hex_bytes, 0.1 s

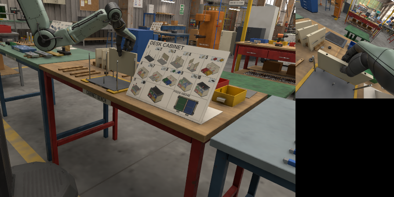R -132 205 1290, -16 97 19, 67 -3 74, 7, tips 20 41 149, 30 68 150, 8 67 150, -13 52 67. Base. Camera 1233, 2 34 94, 100 -6 0

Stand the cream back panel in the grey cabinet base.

7F57F7815800800800FFF800800800800800800800800800800800800800800800
